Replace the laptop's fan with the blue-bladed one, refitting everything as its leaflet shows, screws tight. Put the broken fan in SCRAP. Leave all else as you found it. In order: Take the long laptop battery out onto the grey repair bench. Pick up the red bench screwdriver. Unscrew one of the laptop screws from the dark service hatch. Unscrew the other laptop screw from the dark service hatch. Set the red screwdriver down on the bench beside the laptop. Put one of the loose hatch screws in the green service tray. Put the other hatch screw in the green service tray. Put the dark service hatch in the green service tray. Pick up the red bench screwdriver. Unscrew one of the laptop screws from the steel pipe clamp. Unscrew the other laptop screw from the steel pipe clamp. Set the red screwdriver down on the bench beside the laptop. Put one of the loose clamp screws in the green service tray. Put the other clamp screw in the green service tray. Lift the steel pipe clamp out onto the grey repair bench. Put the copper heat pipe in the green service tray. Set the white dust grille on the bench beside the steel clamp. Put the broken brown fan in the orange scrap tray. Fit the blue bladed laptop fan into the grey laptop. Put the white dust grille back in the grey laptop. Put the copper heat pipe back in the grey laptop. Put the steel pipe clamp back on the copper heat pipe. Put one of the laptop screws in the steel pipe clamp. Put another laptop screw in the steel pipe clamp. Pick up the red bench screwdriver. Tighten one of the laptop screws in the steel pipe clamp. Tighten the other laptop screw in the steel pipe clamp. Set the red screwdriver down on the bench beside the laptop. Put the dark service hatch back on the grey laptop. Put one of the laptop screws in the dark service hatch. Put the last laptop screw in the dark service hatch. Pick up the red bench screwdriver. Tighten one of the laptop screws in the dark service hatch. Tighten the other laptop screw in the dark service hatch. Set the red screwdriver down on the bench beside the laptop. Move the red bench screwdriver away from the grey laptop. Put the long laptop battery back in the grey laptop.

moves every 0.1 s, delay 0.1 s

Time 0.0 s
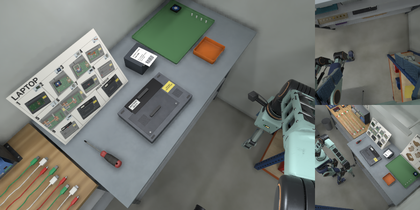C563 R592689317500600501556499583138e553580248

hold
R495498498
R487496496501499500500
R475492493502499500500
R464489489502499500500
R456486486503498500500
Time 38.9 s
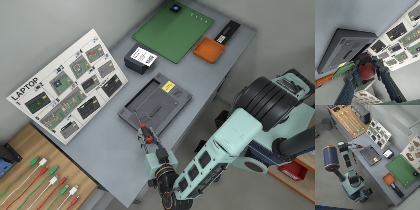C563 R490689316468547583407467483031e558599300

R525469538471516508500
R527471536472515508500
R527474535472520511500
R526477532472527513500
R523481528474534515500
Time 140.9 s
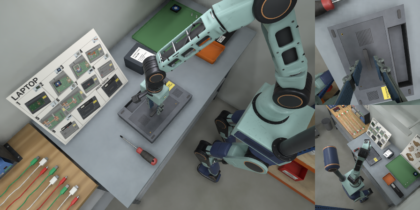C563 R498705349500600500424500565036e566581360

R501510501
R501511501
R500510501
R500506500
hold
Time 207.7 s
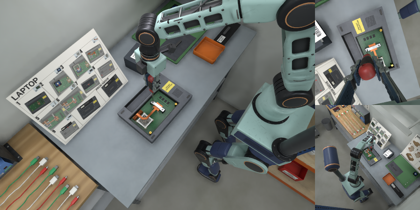C563 R494675361500600500561500421031e575573347

R500507500500508500500
R501505500500478500500
R501502499500454500500
R501502499500444500500
R501502500499442499500
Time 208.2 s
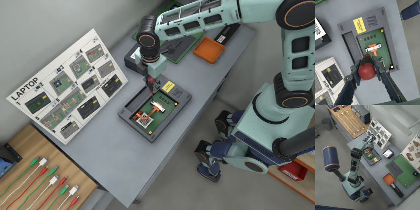C563 R494677361500600500579501439031e575573348

R501502500499442499500
R501502500500442499500
R502502500500441500500
R502502501499442500500
R501502501499442499500
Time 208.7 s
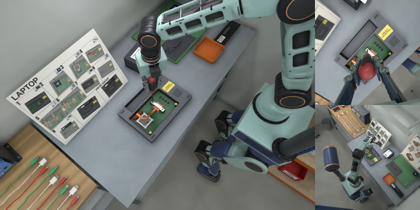C563 R495677361500600500591500541031e576573352

R500502501500442499500
R500502501500441499500
R501502502499441500500
R501502502499442500500
R500502501500442500500
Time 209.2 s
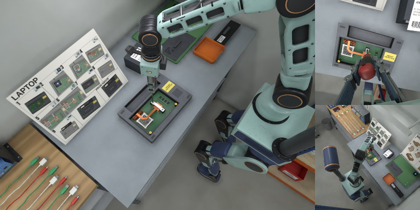C563 R495677361500600500506500600031e577574357

R499502501500442499500e500504515
R499502501500441499500
R499502501499442500500
R499502501499442500500
R499502500500442500500
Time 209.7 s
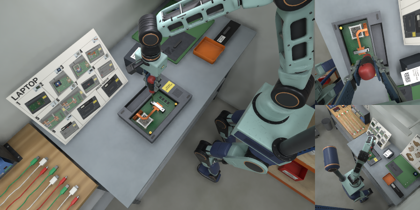C563 R495677362500600500415500553031e577575364

R499502500500442500500
R499502500499442500500
R499502501499445500500
R499502500499465500500
R500502500500487500500
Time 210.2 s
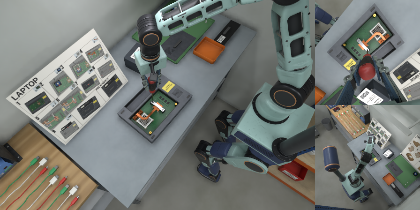C563 R495677362500600500410500455031e577578371

hold
hold
R500498501
R500494501500504500500
R500494500500524500500
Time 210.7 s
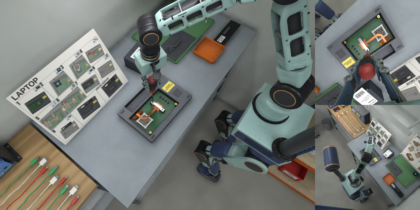C563 R494676362500600500412500452031e577578372

R501498500500545500500
R501500500500556500500
R501499500501557500500
R501499499501557500500
R501500499500557500500
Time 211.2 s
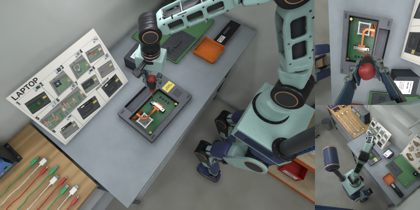C563 R495675362500600500407500537031e577576366

R501500500500557500500
R501499500501557500500
R501499498501557500500
R501500498500557501500
R500500499500558501500
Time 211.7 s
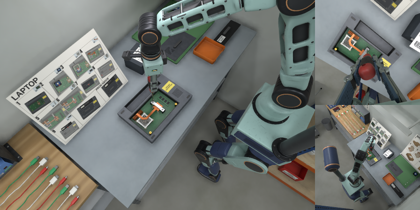C563 R495675361500600500489500599031e577574359

R500500499500558500500e499500494
R499500499500557500500
R499500500501558500500
R499499499501558500500
R499500499500558500500
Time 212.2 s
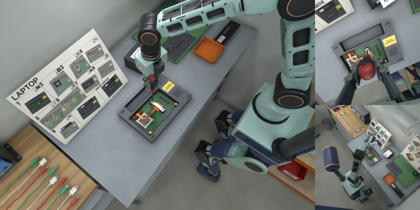C563 R495675361500600500583500556031e577573354

R499500500500558501500
R499500500500558501500
R499500499501557500500
R499500500501557500500
R499500501500558500500
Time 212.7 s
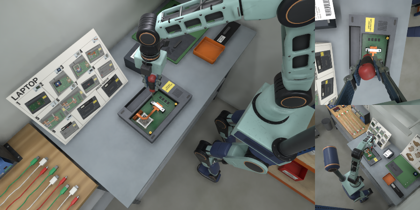C563 R495675361500600500589500453031e576573350

R499500501500554500500
R499503500500534500500
R500507500501507500500
R501506500500477500500
R501502499500454500500
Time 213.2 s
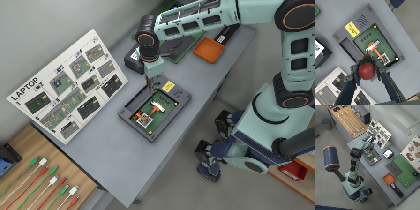C563 R494677361500600500550500414031e574574346

R501502500500445500500
R501502500499442499500
R501502501499442499500
R502502500500440500500
R502502500500441500500
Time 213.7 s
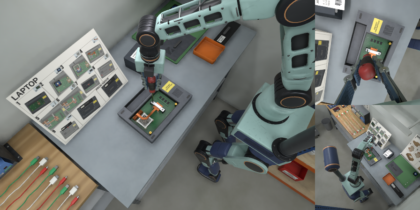C563 R495677361500600500600500499031e575574351

R501502501500442499500
R500502502500441499500
R501502502500442500500e501501514
R501502502500441500500
R500502502500441500500
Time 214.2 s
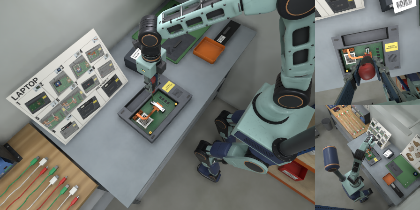C563 R495677361500600500548500588031e576574356

R500502501500442499500
R500502501500441500500
R500502502500441500500
R499502502500441500500
R499502501500442499500
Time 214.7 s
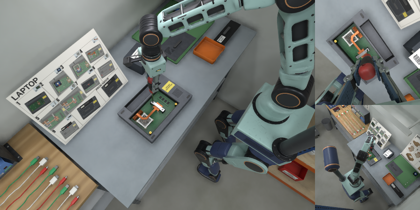C563 R495677362500600500445500583031e577575362

R499502501500442500500
R499502501500442500500
R499502501500442500500
R499502500500442500500e500507519
R499502500500446500500
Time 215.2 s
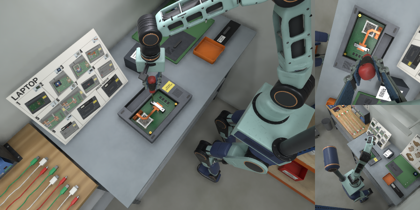C563 R495677362500600500400500491031e577577369

R499502501499465500500
hold
R500502500500497500500
hold
R500501500
